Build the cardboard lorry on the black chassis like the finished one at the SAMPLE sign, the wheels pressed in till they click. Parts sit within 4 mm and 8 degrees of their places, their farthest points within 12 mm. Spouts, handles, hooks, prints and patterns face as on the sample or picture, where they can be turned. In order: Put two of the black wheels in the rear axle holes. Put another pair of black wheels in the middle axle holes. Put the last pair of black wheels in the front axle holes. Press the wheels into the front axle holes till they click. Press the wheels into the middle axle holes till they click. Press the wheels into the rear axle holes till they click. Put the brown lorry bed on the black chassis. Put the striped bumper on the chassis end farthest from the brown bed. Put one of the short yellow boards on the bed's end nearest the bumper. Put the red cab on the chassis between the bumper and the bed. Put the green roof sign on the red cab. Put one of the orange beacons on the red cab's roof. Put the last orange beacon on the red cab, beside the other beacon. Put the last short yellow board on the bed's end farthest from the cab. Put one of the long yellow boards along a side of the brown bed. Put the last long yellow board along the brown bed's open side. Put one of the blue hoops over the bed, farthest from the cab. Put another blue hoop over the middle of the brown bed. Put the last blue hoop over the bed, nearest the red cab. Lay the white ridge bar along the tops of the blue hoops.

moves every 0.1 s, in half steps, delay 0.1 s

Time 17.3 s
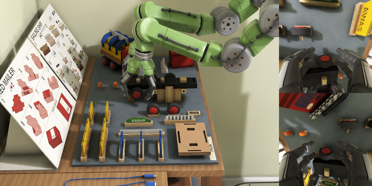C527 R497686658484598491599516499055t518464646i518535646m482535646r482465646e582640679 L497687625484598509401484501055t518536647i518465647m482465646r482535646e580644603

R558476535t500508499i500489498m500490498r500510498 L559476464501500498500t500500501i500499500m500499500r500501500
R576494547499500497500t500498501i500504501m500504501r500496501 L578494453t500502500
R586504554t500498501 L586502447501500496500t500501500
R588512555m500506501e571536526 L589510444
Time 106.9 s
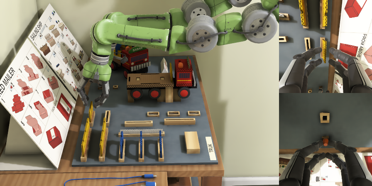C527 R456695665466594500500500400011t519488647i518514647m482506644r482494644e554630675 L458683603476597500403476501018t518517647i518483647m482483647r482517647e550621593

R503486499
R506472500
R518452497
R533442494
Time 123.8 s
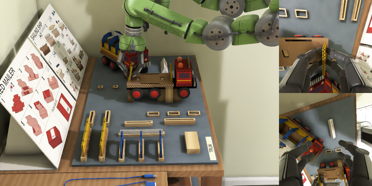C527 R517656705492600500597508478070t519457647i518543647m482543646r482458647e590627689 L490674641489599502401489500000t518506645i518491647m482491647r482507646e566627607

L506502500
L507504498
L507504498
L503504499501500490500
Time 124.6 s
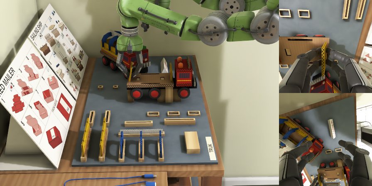C527 R517656705491600500597508478070t519457647i518543647m482543646r482458647e590627689 L490675641499600502400499501000t518506645i518491647m482491647r482506646e561622609

hold
hold
L505490497
L503484499
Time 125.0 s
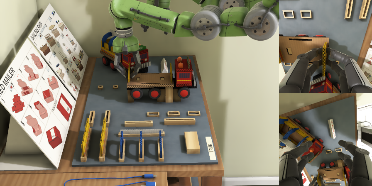C527 R517656705492600500597508478070t519457647i518543647m482543646r482458647e590627689 L489676641506600502400506501000t518507646i518491647m482491647r482507646e557619610

L504484501498500508500
R503498499 L505488504496500513500
L507492504493500515500
L507494504493500515500
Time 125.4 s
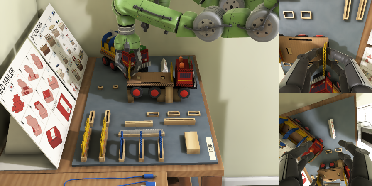C527 R517656705492600500597508478070t519457647i518543647m482543646r482458647e590627689 L490673642500600500400500501000t518507646i518491647m482492647r482507646e561621610

L505496504496500511500
hold
hold
L501500498501498498500
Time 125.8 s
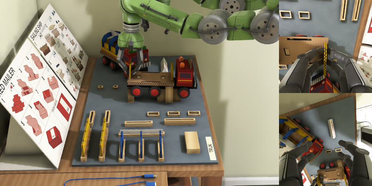C527 R517656705492600500597508478070t519457647i518543647m482543646r482458647e590627689 L490673642493600497400493501000t518507646i518492647m482492647r482507646e563622610

L499504497501498496500
L499506497502500494500
L499508497502500494500
L499508496501498496500
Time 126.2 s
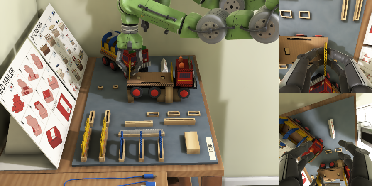C527 R517656705492600500597508478070t519457647i518543647m482543646r482458647e590627689 L490674642497600498400497501000t518507646i518492647m482492647r482507647e561621610

L499506496501498496500
hold
hold
hold
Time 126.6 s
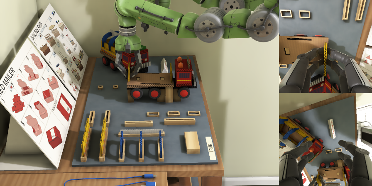C527 R517656705492600500597508478070t519457647i518543647m482543646r482458647e590627689 L489676642499600498400499500000t518507646i518492647m482492647r482507646e560621610

L501502498504500499500
L501504496509502499500
L501510496507502498500
L501514496
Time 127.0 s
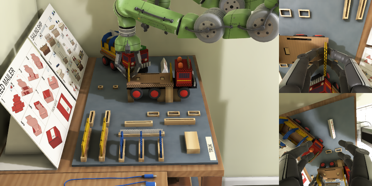C527 R517656705492600500597508478070t519457647i518543647m482543646r482458647e590627689 L489676642500600502400500500000t518507646i518492646m482492647r482507646e559621609

L503512499
hold
hold
L503506499
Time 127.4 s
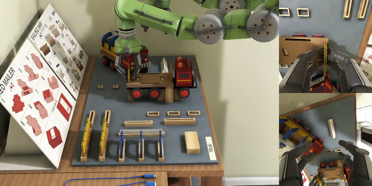C527 R517656705491600500597508478070t519457647i518543647m482543646r482458647e590627689 L489677642500600502400500500000t518507646i518492646m482492647r482507646e559622609

L503508499
L503510499
hold
L503512499
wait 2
L503510497t500493497i500511495m500513494r500489495
L503508497t500499500i500501500m500501500r500499500
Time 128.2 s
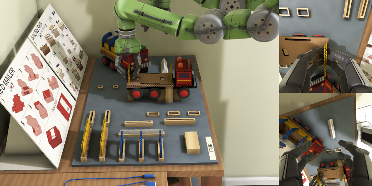C527 R517656705491600500597508478070t519457647i518543647m482543646r482458647e590627689 L489677642500600502400500500000t518507646i518492646m482492647r482507646e559622609

L503506499t500501500i500499500m500499500r500501500
L503504497t500502500i500499500m500499500r500502500
Lt500502500i500499500m500499500r500502500
Lt500503500i500498500m500498500r500503500
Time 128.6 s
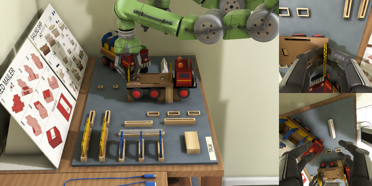C527 R517656705492600500597508478070t519457647i518543647m482543646r482458647e590627689 L489677642501600502400501501003t518508646i518489647m482489647r482508647e559622609

L503498499t500507500i500493499m500493499r500508500
Lm500494499
Li500496500
hold
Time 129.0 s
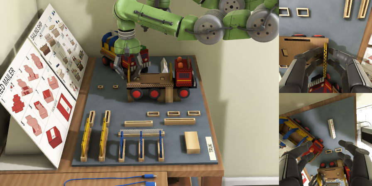C527 R517656705492600500597508478070t519457647i518543647m482543646r482458647e590627689 L489678642501600502400501500016t518515646i518484646m482484646r482515647e559622609

L503492499t500501500
L503478499
L502458494
L500436485
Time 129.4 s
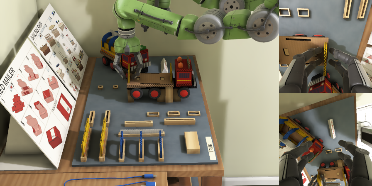C527 R517656705492600500597508478070t519457647i518543647m482543646r482458647e590627689 L489676642501600502400501500018t518516646i518483647m482483646r482517647e559621609

L496432467
L490446445499500502500
L485474422
L481500406499500502500
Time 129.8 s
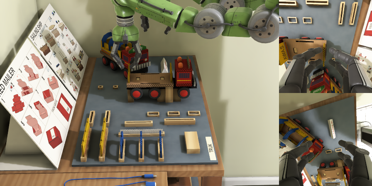C527 R517656705492600500597508478070t519457647i518543647m482543646r482458647e590627689 L487662633499600502400499501018t518517646i518483647m482483646r482517647e559616604

L479518399499500502500
L479524399
L479526399497500503500
L479526399
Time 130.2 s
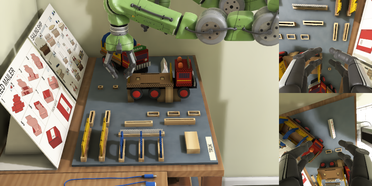C527 R517656705492600500597508478070t519457647i518543647m482543646r482458647e590627689 L482666612498600502400498500018t518517646i518483647m482483646r482517647e558618595

L479526399499500504500
L479526399
L480526397499500504500
L479526399
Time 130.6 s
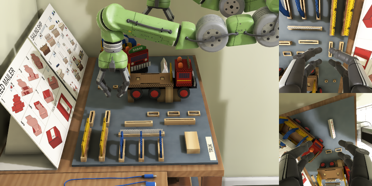C527 R517656705491600500597508478070t519457647i518543647m482543646r482458647e590627689 L477672590496600502400496501018t518517646i518483647m482483646r482517647e555620585

L480526402499500504500
L480526402
L484534417497500503500
L489546442e489498476
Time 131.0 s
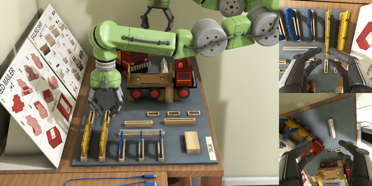C527 R517656704492600500597508478070t519457647i518543647m482543646r482458647e590627689 L472679569495600501400495501018t518517646i518483647m482483646r482517647e551619576

L495552469499500504500e494506486
Re498496499 L500554487
L503548499
L501536503
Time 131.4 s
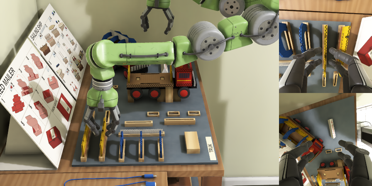C527 R517656704491600500597508478070t519457647i518543647m482543646r482458647e590627689 L470690562494600501400494501018t518517646i518483647m482483646r482517647e550622574

L501524503
hold
hold
hold
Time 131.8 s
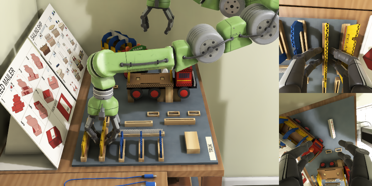C527 R517656704492600500597508478070t519457647i518543647m482543646r482458647e590627689 L470695562493600501400493501018t518517646i518483647m482483646r482517647e550622574

hold
hold
L504498501
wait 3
Lt500496501i500505500m500505500r500495500
hold
